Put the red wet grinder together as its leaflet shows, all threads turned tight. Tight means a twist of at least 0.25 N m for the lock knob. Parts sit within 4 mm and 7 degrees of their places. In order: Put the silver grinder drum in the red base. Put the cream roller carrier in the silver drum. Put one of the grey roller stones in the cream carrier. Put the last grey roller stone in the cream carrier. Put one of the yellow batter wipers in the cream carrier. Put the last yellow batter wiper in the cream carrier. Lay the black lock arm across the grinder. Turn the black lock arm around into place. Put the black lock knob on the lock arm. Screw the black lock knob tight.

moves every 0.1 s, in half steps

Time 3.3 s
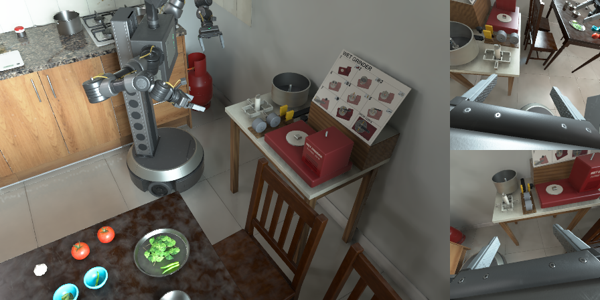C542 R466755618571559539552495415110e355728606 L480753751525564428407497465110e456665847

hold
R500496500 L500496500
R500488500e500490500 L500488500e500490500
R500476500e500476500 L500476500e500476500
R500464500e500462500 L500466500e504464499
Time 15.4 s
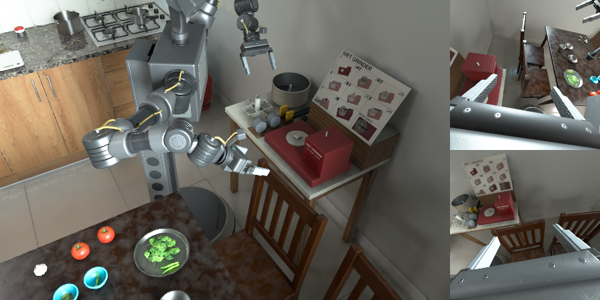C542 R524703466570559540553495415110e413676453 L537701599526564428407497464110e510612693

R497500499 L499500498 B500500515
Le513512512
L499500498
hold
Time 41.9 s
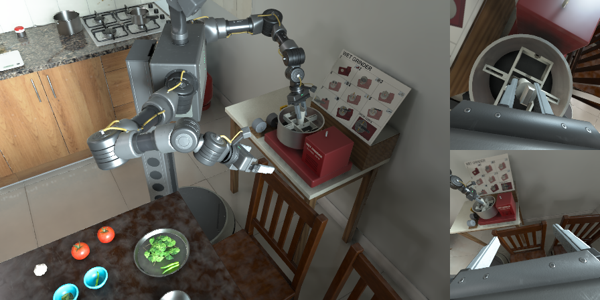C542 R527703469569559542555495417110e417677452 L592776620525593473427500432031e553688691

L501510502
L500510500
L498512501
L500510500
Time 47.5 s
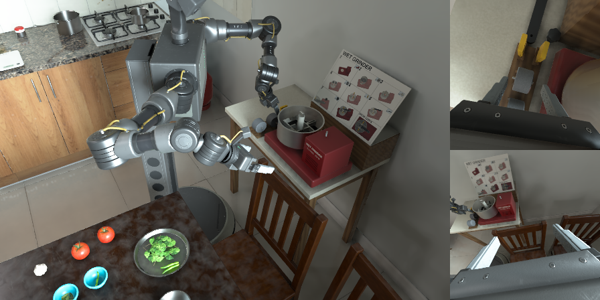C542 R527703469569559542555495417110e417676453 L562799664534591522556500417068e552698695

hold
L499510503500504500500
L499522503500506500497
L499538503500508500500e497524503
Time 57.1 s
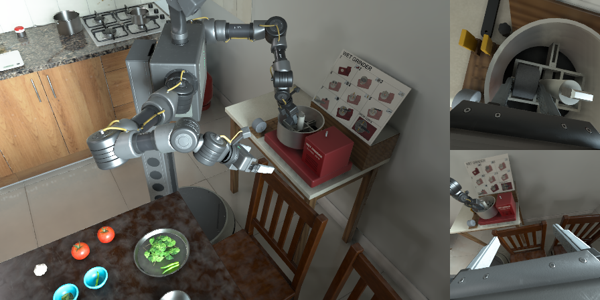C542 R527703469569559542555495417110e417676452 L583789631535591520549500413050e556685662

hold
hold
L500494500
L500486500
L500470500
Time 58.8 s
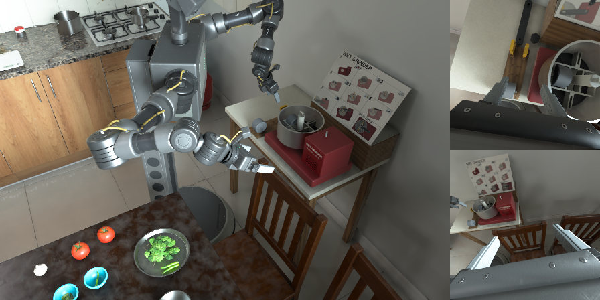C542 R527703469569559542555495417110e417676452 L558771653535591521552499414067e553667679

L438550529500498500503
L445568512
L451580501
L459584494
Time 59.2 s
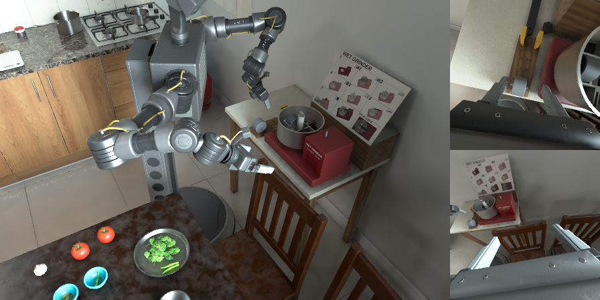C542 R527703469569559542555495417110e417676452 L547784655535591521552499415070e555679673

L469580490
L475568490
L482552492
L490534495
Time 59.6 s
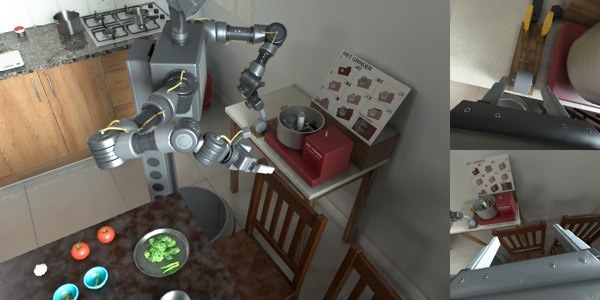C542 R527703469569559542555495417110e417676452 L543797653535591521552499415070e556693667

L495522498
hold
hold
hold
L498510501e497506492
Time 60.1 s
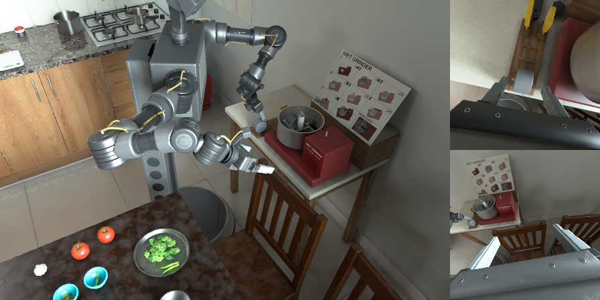C542 R527703469569559542555495417110e417676453 L543799653535591521552499415070e556697666

L497522499500502500496
L497538499
L499548498500502500491
L500552500501502502500
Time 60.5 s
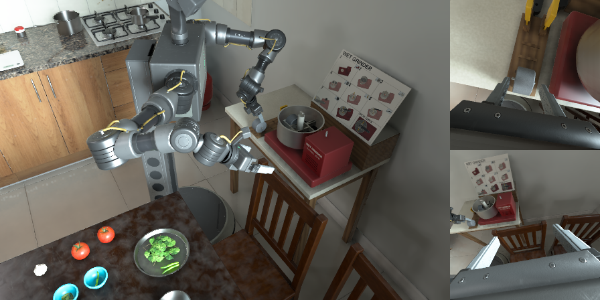C542 R527703468569559542555495417110e417676453 L542805653535591521551500414061e555702666

L500546500
L498532501500502500500
L498520501
hold
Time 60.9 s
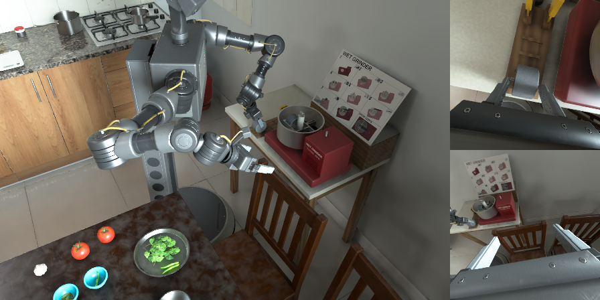C542 R527703469569559542555495417110e417676452 L542812653535591521550500414061e554708667

hold
L500500500
L500500500500500500460
L500500500500500500460
L500500500500500500460
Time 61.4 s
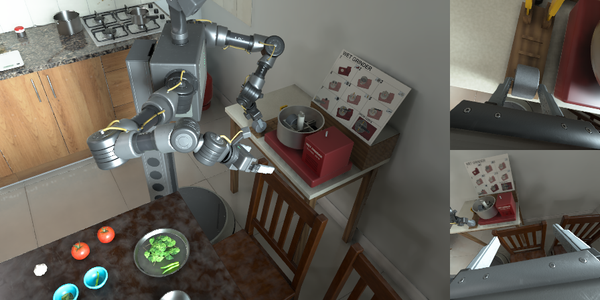C542 R527703469569559542555495417110e417676452 L542812653535591521550500414048e554709667

L500500500500500500460
L500500500500500500460
L500500500500500500490
L500500500500500500490
L500500500500500500490
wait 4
L500492500
L500484500
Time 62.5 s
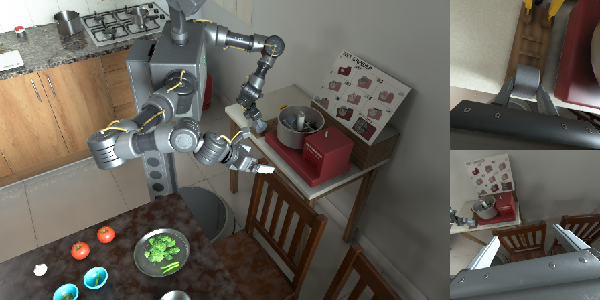C542 R527703469569559542555495417110e417676452 L542812653535591521550500414045e554709667

L503468501
L505454502
L508432505
L514418508e508418504
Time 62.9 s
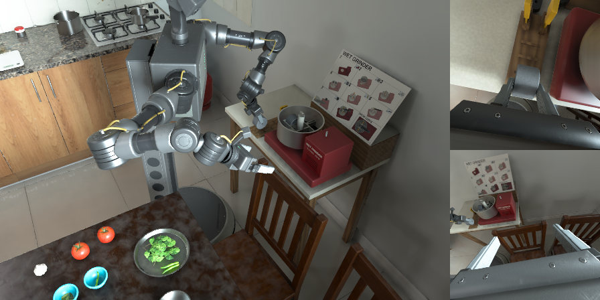C542 R527703469569559542555495417110e417676452 L543804653535592520550500414045e555701668

L519406512e507402512
L524400514
L531394514
L538392510
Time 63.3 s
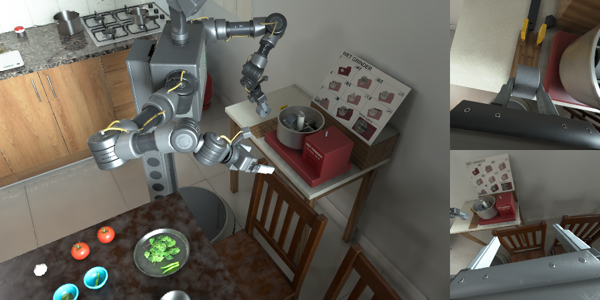C542 R527703469569559542555495417110e417677452 L547786656535591520550500414045e556682673

L542394499
L545400490
L552410474e475416513
L558422460e478428499
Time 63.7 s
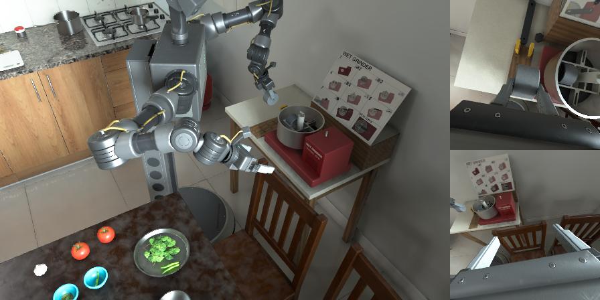C542 R527703469569559542555495417110e417677452 L555769655535592521550500414045e551663680

L563434445499502498500e482444481
L568446435
L572456424
L574466417
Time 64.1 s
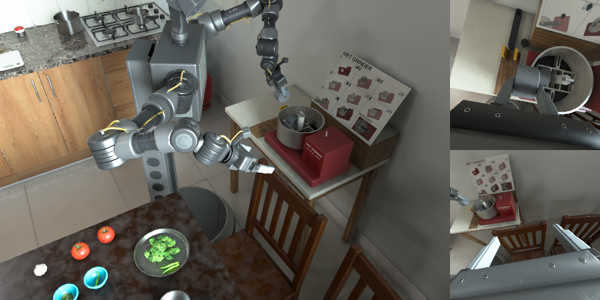C542 R527703469569559542555495417110e417677452 L569756642535591520550500413045e549655675

L575472413
L574478411
L571482410
L568490411e498514413
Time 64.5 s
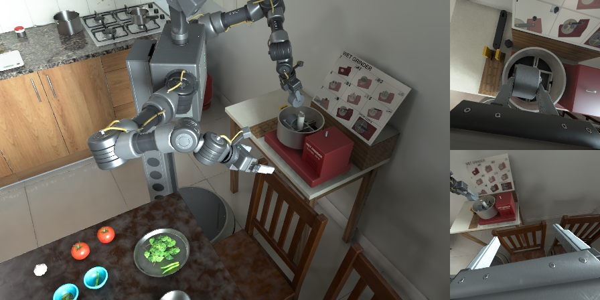C542 R527703469569559542555495417110e417676452 L583752626535592520550500413045e549656661

L558502421e497520416
L550514433
L537530450
L529544462
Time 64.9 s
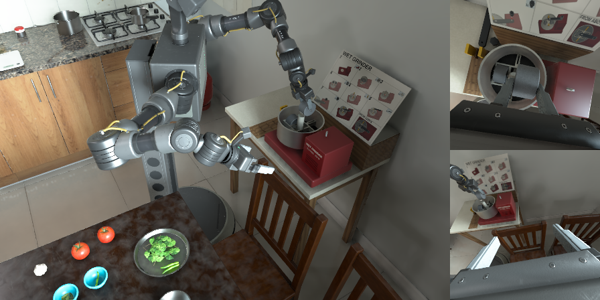C542 R527703468569559542555495417110e417676452 L594755612535592520550500413045e549661647

L518558479
L509566488
L501568497
L498562501
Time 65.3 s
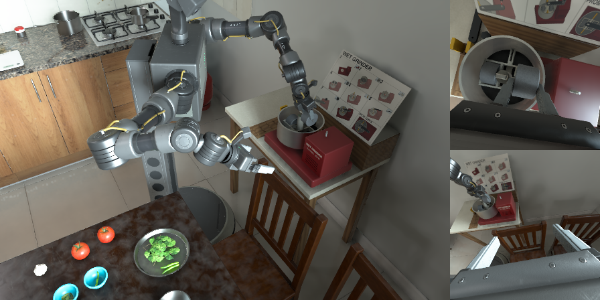C542 R527703469569559542555495417110e417676452 L596767608535591520550500413045e551672642

L497550503e510550503
L499540503
L499526503
L498514501
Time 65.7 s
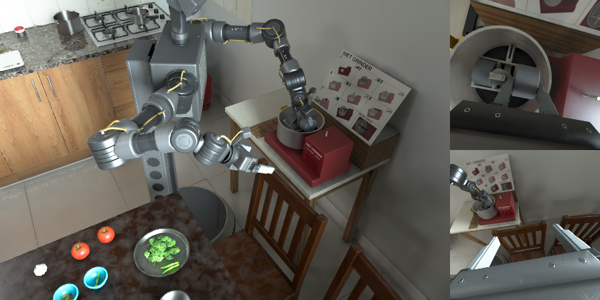C542 R527703469569559542555495417110e417676452 L596776609535591520550500413045e552680642

L497504499
hold
hold
hold
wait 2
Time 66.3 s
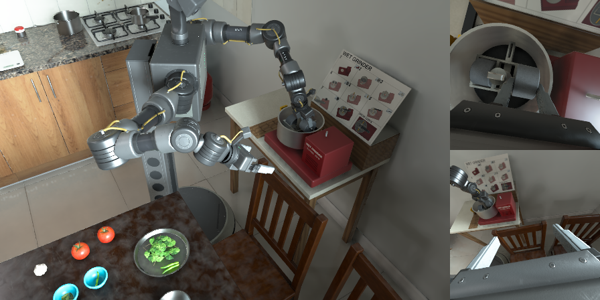C542 R527703469569559542555495417110e417676452 L596777608535591520550500413045e552681642

hold
L498494501
hold
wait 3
L498502501
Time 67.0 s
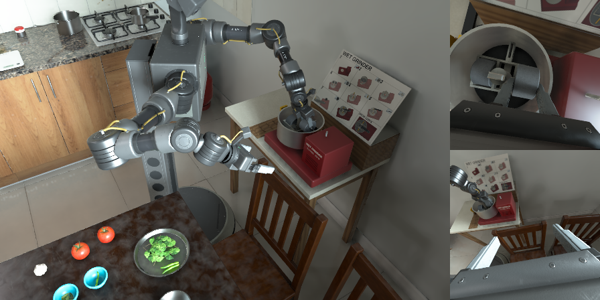C542 R527703469569559542555495417110e417676452 L596777608535591520550500413045e552680642

L498506501
L498510501
L500508500
L500510500
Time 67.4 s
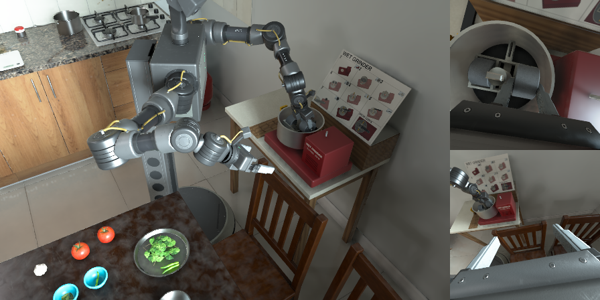C542 R527703469569559542555495417110e417676452 L596779609535591520550500413045e552682642

L498508501
L497510499
L498508501e503518501
L498510501e503524503
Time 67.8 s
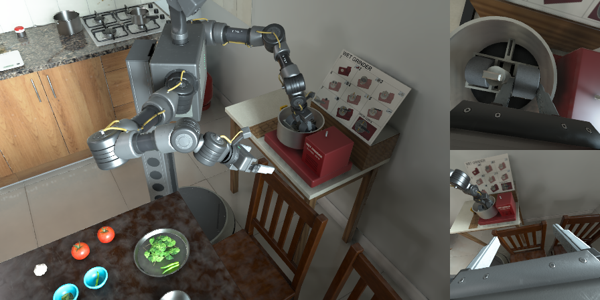C542 R527703468569559542555495417110e417676452 L596781608535591520550500413045e552684641

L498508501e503518508
L498510501
L500508500
L500508500
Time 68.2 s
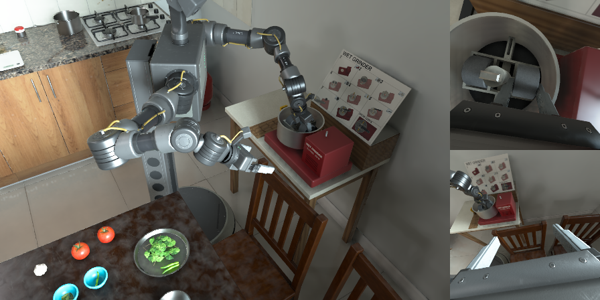C542 R527703469569559542555495417110e417677452 L596784609535591520550500413045e553688642

L497508499
L498508501
L498510501
L500510500
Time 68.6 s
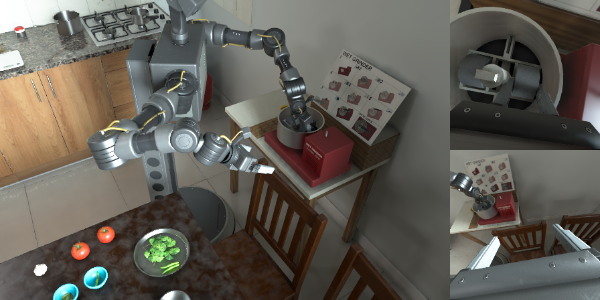C542 R527703469569559542555495417110e417677452 L596786609535591520550500413045e552689642

L500510500
L500508500
L498508501
L498508501
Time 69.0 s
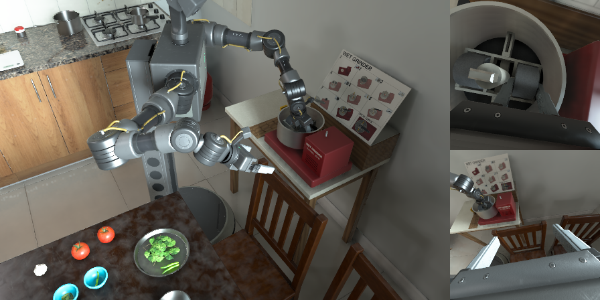C542 R527703469569559542555495417110e417677452 L596789608535591520550500413045e552691641

L498508501
L498504501
hold
hold
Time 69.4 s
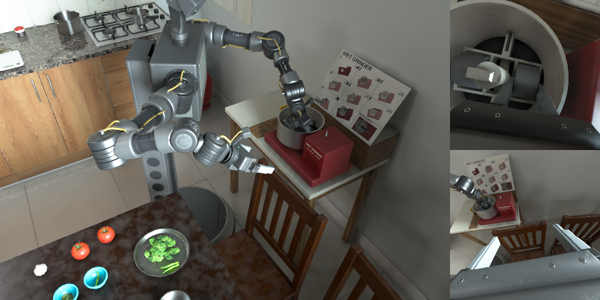C542 R527703469569559542555495417110e417677452 L596789608536591520549500413045e552692641

L500500500500500500500
hold
hold
L500496500
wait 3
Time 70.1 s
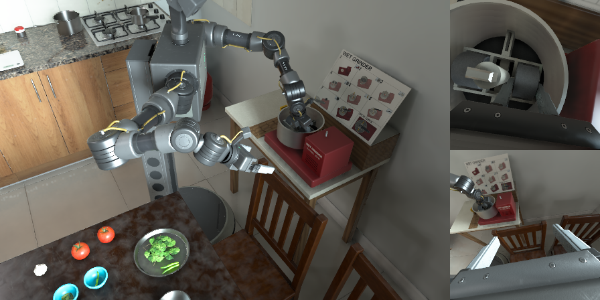C542 R527703469569559542555495417110e417677452 L596789608535591520549500413045e552692641

L500500500500500500510
L498500501500500500505
L498500501
hold
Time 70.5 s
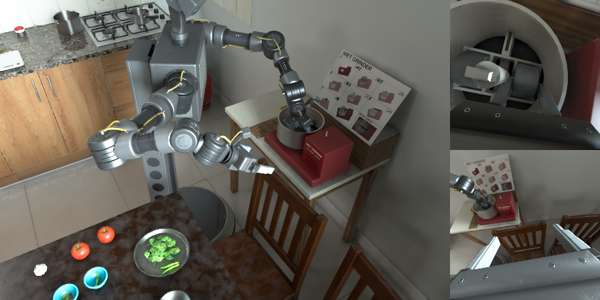C542 R527703468569559542555495417110e417677452 L596789608535591520549500413051e552692641

hold
hold
hold
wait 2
L501492502
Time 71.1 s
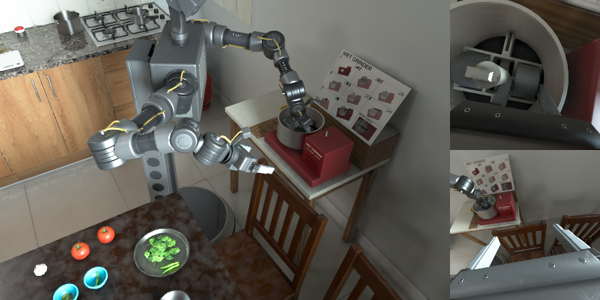C542 R527703468569559542555495417110e417677452 L596789608535591520549500413050e552692641

L501484502
L501468502
L498454501
L500436500
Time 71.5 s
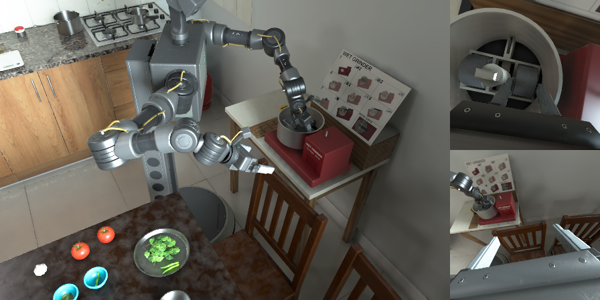C542 R527703468569559542555495417110e417677452 L596784608535591520549500413050e553689642

L499424503
L495422508
L487424517e498434524
L478436532e497428531
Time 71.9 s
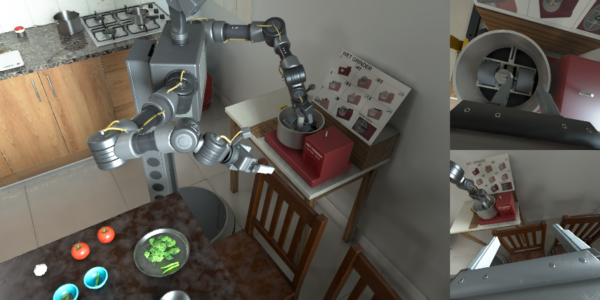C542 R527703468569559542555495417110e417677452 L595769610536591520549500413050e553677646

L467450548e496432542
L460470570
L459484585501500502497
L463500601
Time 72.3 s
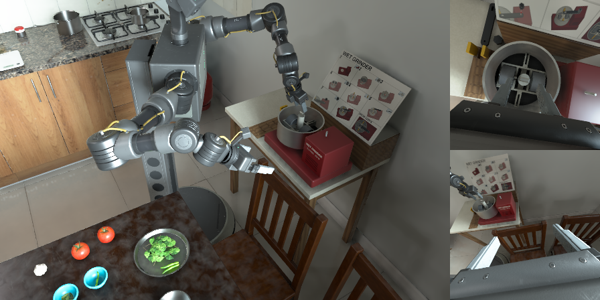C542 R527703468569559542555495417110e417677452 L588762622536591520549500413047e553667658

L470508609501500502496
L480514618
L489516621499500503496e491498614
L497520620
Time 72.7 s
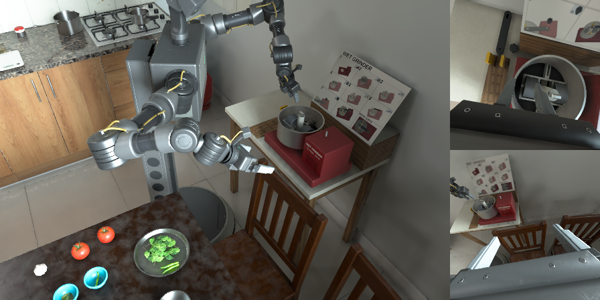C542 R527703469569559542555495417110e417677452 L583764644535591520549500413039e552666679

L503526614499500503497
L505540600
L505554583
L506572562e494566558
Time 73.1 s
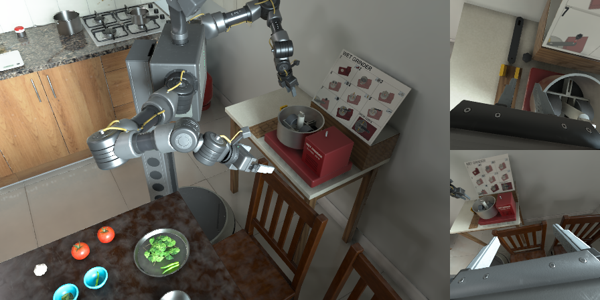C542 R527703469569559542555495417110e417677452 L584772664534592519549500413036e549671697

L506584545e497580544
L505590526e501586525
L505588513e499588515
L503578503
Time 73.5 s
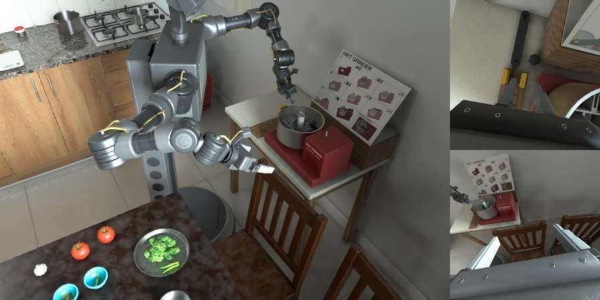C542 R527703469569559542555495417110e417677452 L585788670534592520549501413036e549687703

L501564502
L500542500
L500524500
L500512500
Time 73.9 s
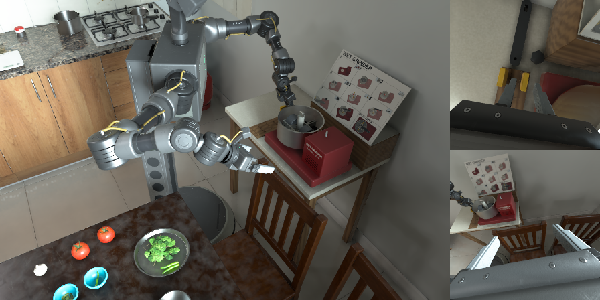C542 R527703469569559542555495417110e417677452 L585798670534592520549501413036e549695703

hold
L500500500
hold
hold
L503508501
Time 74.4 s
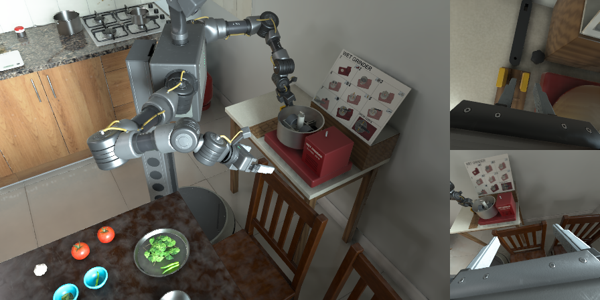C542 R527703469569559542555495417110e417677452 L585799670534592520549500413036e549696703

L503520501500500500496
L505536502
L506546504500500500496
L508548504
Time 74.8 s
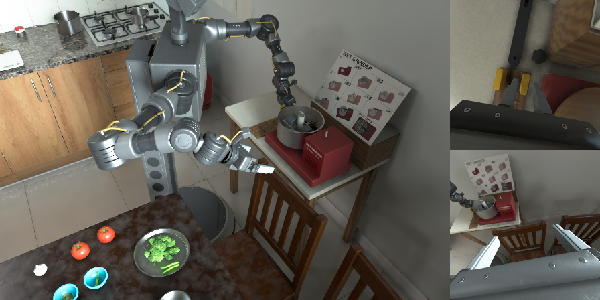C542 R527703469569559542555495417110e417677452 L586804670534592520549500413029e549700702

L505542502
L503528501
L501516502
L501506502
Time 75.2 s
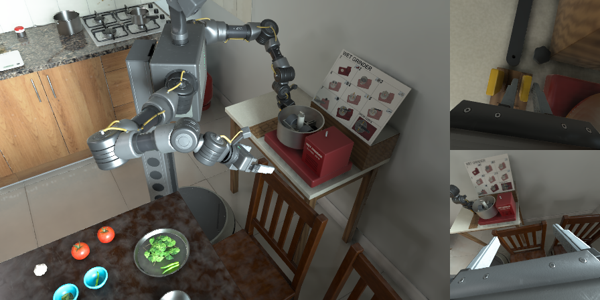C542 R527703469569559542555495417110e417677452 L587811671534592520549500413029e549705701

hold
hold
L500500500500500500471
hold
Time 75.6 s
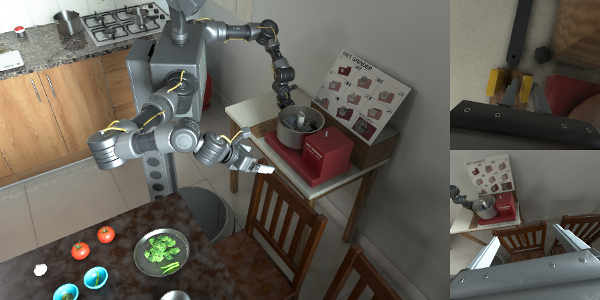C542 R527703469569559542555495417110e417677452 L587811671534592520549500413024e549705701

hold
hold
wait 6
L502496499
L502488499
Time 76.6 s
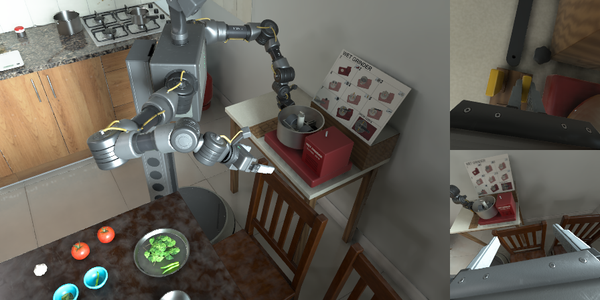C542 R527703469569559542555495417110e417677452 L587811671534592520549501413013e549705701

L500474500
L499462498
L500444500e502456510
L500430500e502444510
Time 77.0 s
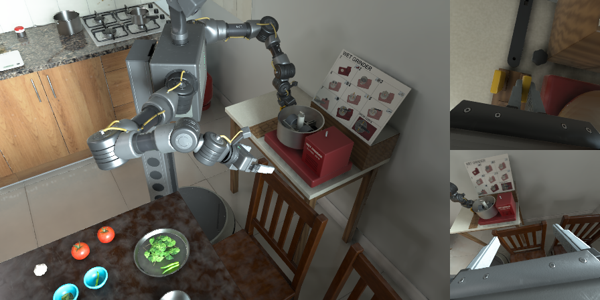C542 R527703469569559542555495417110e417677452 L587804671534592519549500413013e549700702

L500412500
L500402500
L499394496
L497390491
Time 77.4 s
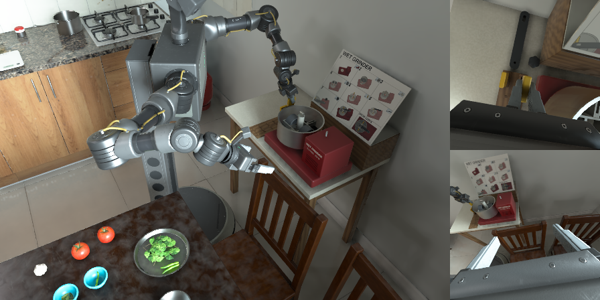C542 R527703469569559542555495417110e417676452 L587786671535592519549500413013e548687705

L494394479
L492402467e500422472
L489416447e506418447
L486434433e510426428
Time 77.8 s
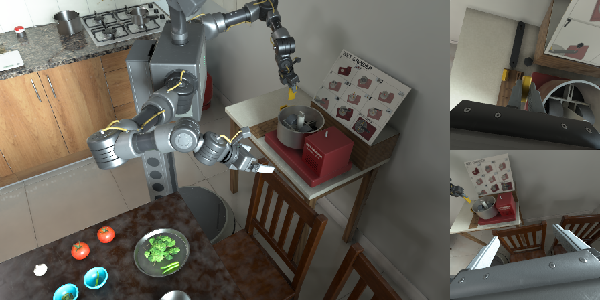C542 R527703469569559542555495417110e417677452 L586767665534592519549500413013e548672701

L483452414e513438412
L482468404e512450400
L480482394e513468391
L478492389
